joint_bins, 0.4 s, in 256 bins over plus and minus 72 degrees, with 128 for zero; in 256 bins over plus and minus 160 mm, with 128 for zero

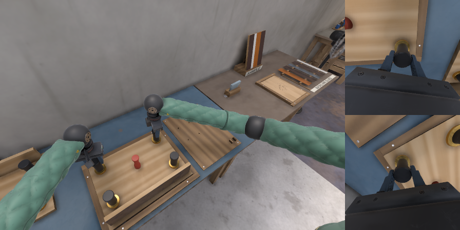R joints 51 11 -56 84 -133 105 157, 816 66 91, 0 -1 -100, -98 22 0, 42. L joints 69 54 -83 92 -103 80 -157, 811 387 90, 0 0 -100, 27 96 0, 42. Torso joints 800. Base. Camera 344 297 795, 55 -39 -74, -55 -83 3

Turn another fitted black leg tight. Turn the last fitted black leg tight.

127 128 130 128 126 128 139 84 128 128 128 128 128 128 115 82 128 128 128 128
